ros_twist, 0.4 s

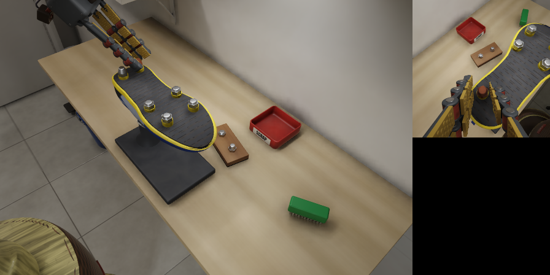R 465 151 246, 45 -38 -81, -65 -76 0, 27. Camera 255 -394 632, 39 54 -75, 81 -59 -1

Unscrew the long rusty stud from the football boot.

twist: {linear: {x: -0.004, y: -0.004, z: 0.003}, angular: {x: -0.01, y: -0.01, z: 0.26}}
gripper: {position: 0.013}
